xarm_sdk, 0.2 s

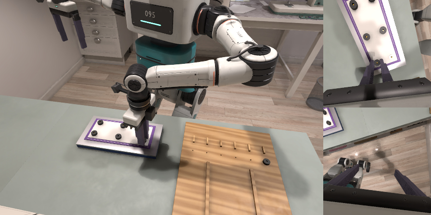R 299 -329 230, 0 0 -100, 0 -100 0, 128. L 451 181 46, 0 0 -100, -98 -21 0, 21. Base. Camera 766 479 587, -61 -42 -67, -57 82 0
right.set_servo_cartesian([299.4, -329.3, 230.0, -180.0, 0.0, -0.1])
right.set_gripper_position(850)
left.set_servo_cartesian([450.6, 180.7, 46.5, 179.9, -0.3, -78.1])
left.set_gripper_position(139)
base.move(0.0, 0.0, 0.0)

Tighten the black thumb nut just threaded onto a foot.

right.set_servo_cartesian([299.4, -329.5, 229.6, -180.0, 0.0, -0.1])
left.set_servo_cartesian([450.7, 180.6, 46.6, 179.9, -0.3, -104.6])
left.set_gripper_position(1)
base.move(-0.2, 0.0, 0.0)
